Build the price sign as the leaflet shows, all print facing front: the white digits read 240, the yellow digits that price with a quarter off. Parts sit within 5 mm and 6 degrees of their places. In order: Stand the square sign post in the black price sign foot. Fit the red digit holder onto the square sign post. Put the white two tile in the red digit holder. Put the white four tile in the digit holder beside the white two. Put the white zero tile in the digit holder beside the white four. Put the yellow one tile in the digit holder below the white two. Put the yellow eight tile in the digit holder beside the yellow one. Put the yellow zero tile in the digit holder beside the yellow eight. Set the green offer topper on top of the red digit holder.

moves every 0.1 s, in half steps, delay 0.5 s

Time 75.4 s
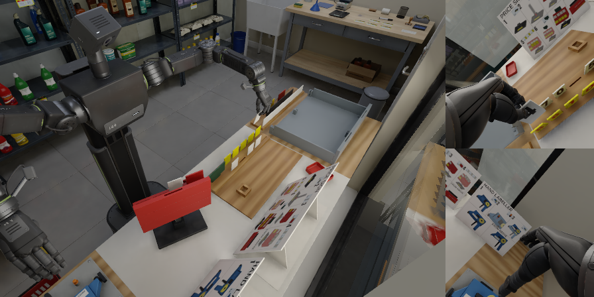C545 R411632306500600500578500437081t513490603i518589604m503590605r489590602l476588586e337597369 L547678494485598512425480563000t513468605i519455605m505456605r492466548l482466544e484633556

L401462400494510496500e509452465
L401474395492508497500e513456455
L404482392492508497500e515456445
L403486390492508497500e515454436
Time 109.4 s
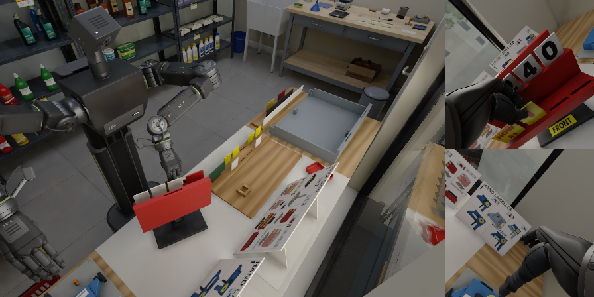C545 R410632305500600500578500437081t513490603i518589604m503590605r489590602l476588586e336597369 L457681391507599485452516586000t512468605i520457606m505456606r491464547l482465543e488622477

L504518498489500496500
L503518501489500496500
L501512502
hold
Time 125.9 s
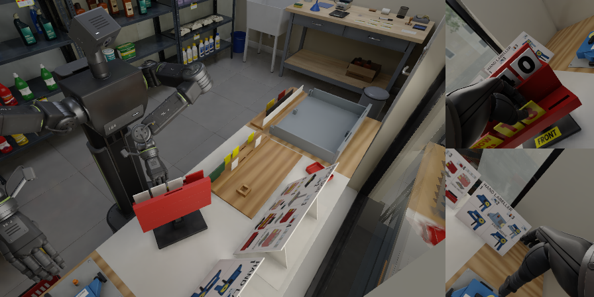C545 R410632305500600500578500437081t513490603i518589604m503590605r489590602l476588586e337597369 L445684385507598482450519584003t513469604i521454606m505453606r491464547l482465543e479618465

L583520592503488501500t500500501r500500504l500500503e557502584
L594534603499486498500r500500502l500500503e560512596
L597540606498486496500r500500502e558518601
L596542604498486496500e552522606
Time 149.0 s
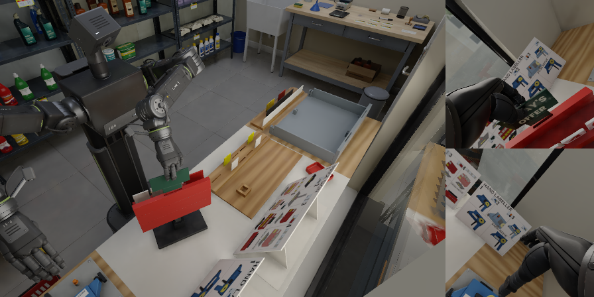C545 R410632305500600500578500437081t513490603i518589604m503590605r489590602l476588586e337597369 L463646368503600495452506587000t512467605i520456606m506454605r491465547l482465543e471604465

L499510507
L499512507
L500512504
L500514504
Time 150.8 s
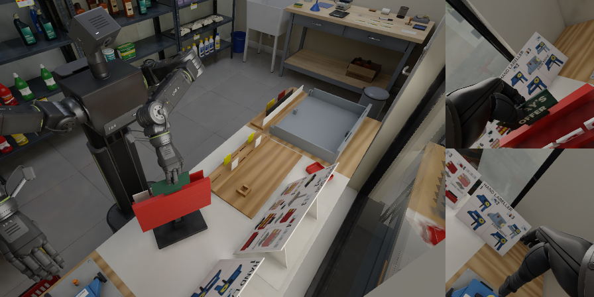C545 R410632305500600500578500437081t513490603i518589604m503590605r489590602l476588586e337597369 L463652368502600496447504585000t512467605i520455606m506454605r491465547l482465543e471606464

hold
hold
Lt501495499i499503499m500502499
Lt499500500i501500500m500501500r500501500
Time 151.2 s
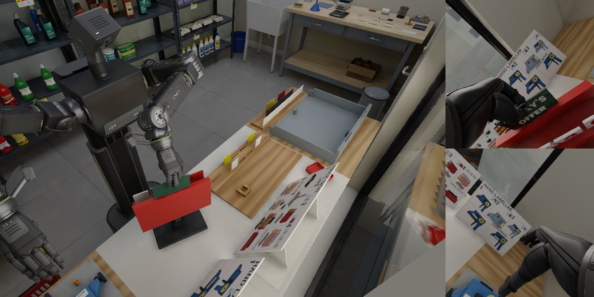C545 R410632305500600500578500437081t513490603i518589604m503590605r489590602l476588586e336597369 L463654368501600497448503585000t512467605i520455606m506454605r491465547l482465543e471607463

Lt500501500i500499500m500499500
Lt500501500i500498500m500498500
Lt500502500i500497500m500497500
Lt500503500i500497500m500497500
Lt501508500i500491500m500492500r500500502l500500502
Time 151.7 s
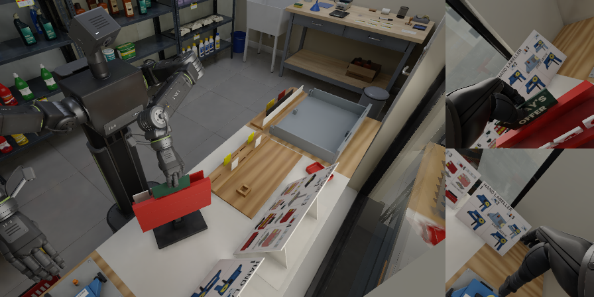C545 R410632305500600500578500437081t513490603i518589604m503590605r489590602l476588586e337597369 L463654368501600497448503585000t512468605i520455606m506454605r492464547l482465543e472607463

Lt501512500i500487500m500487500r500501503l500501503
Lt500515499i500484499m500484500r500499504l501502503
Lt500511499m500490500r500501505l500501504
hold
Ll500500503
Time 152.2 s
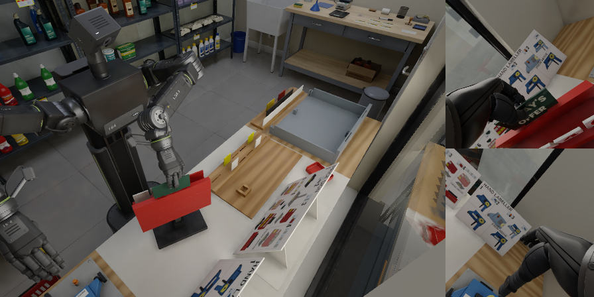C545 R410632305500600500578500437081t513490603i518589604m503590605r489590602l476588586e337597369 L463654368501600497448503585006t512470605i520452606m506451605r492465547l482465543e472607463

Lr500500502
hold
L500488504
L500472504
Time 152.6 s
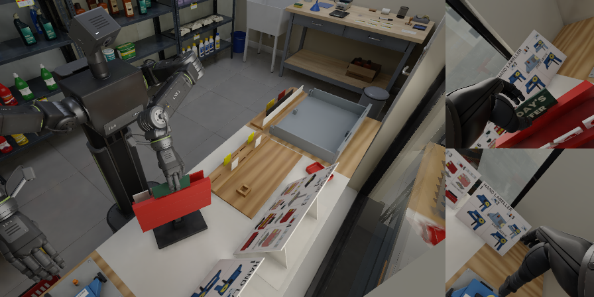C545 R410632305500600500578500437081t513490603i518589604m503590605r489590602l476588586e336597369 L463654368501600497448503585036t512484605i520437605m506435605r492465552l482467547e472607463

L503454507e490482502
L509442511e492476508
L526438524
L552438543
L572442558
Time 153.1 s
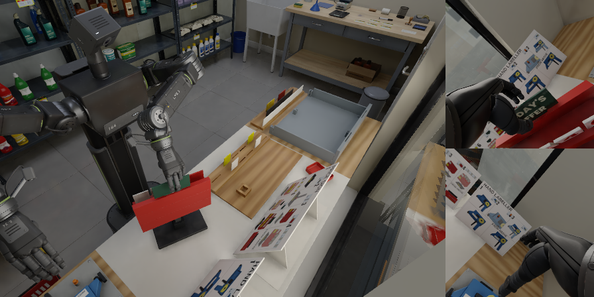C545 R410632305500600500578500437081t513490603i518589604m503590605r489590602l476588586e336597369 L463654368501600497448503585040t513487604i520435605m506435605r492466555l482467550e471607463

L580446567
L573454562
L557464549e521492541
L536474532
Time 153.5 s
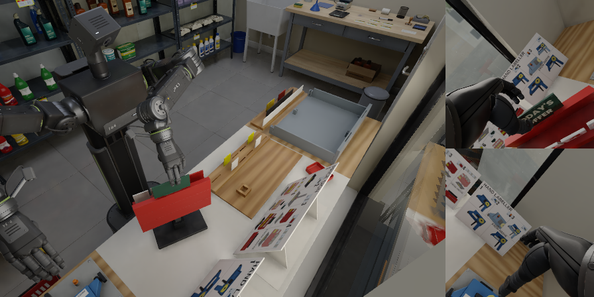C545 R410632305500600500578500437081t513490603i518589604m503590605r489590602l476588586e336597369 L464646369501600497448503585040t513487604i520435605m506435605r492466555l482467550e471604465

hold
hold
L502498505
hold
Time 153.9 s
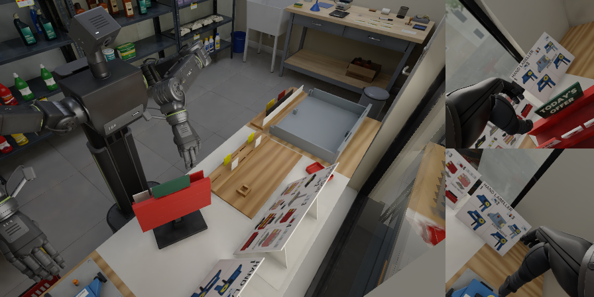C545 R411632305500600500578500437081t513490603i518589604m503590605r489590602l476588586e336597369 L477637378501600496448504585040t513487604i520435605m506435605r492466555l482467550e477602475

hold
hold
hold
hold
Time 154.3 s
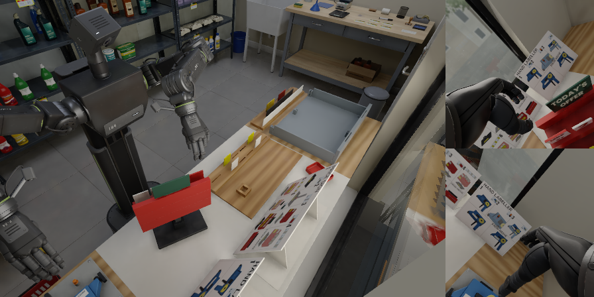C545 R410632305500600500578500437081t513490603i518589604m503590605r489590602l476588586e336597369 L481634382501600497448504585040t513487604i520435605m506435605r492466555l482467550e479600479

hold
hold
L498498505
hold
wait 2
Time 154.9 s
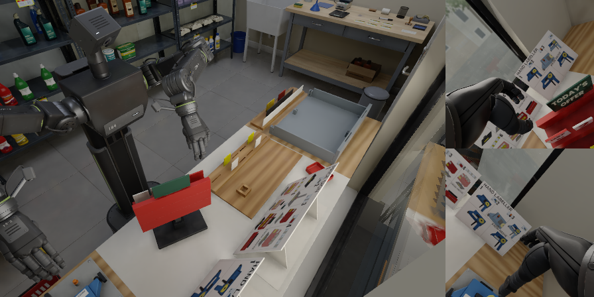C545 R410632305500600500578500437081t513490603i518589604m503590605r489590602l476588586e337597369 L481634382501600497448503585040t513487604i520435605m506435605r492466555l482467550e479600479

hold
hold
hold
hold
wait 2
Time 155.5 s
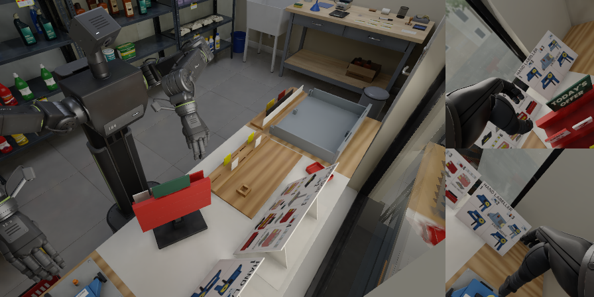C545 R410632305500600500578500437081t513490603i518589604m503590605r489590602l476588586e337597369 L481634382501600497448503585040t513487604i520435605m506435605r492466555l482467550e479600479

hold
hold
hold
hold
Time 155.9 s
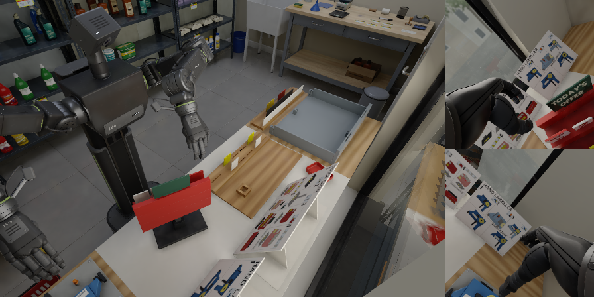C545 R410632305500600500578500437081t513490603i518589604m503590605r489590602l476588586e337597369 L481634382501600497448503585040t513487604i520435605m506435605r492466555l482467550e479600479

hold
hold
hold
hold
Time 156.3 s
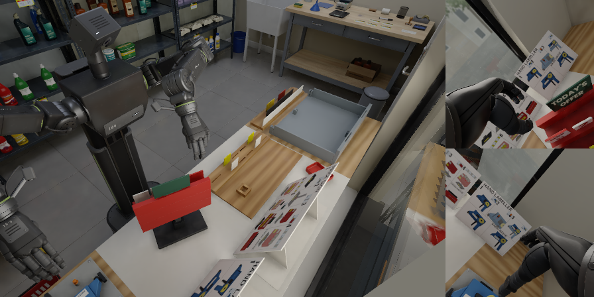C545 R410632305500600500578500437081t513490603i518589604m503590605r489590602l476588586e337597369 L481634382501600497448503585040t513487604i520435605m506435605r492466555l482467550e479600479

done
